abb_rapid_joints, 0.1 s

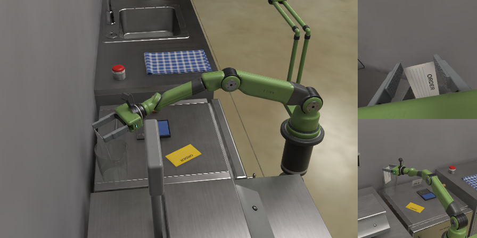R joints 2 66 47 104 37 49, 777 94 228, 88 46 -14, 47 -88 0, 76. Camera 630 1188 1083, -9 -80 -60, -99 12 -1
MoveAbsJ [1.5,65.8,47.1,103.8,37.3,49.1], vmax, fine, tool0;
g_MoveTo 75.7;

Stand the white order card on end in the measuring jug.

MoveAbsJ [1.6,70.5,47.4,109.8,39.9,40.4], vmax, fine, tool0;
g_MoveTo 74.8;
